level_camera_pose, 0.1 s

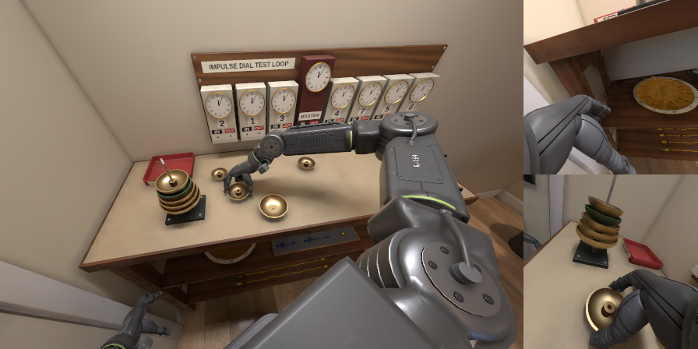R -77 444 373, -9 95 -30, -96 0 27, 69, tips 11 0 104, 20 83 106, 5 80 106, -9 36 47, -18 35 42. L -273 606 77, 35 90 24, 60 -1 -80, 81, tips 13 10 103, 18 -89 104, 3 -89 105, -11 -90 102, -24 -88 86. Base. Head -33 44. Camera 1312, 0 70 72, 100 0 0
R481611343491595470404500527069t500500500i500500500m500500500r500500500l500500500 L432652269535590524560499420081t500500500i500500500m500500500r500500500l500500500 B500500500 E500500

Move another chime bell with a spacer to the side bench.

R481611343491595470404500527070i500502499m500503500l501499501
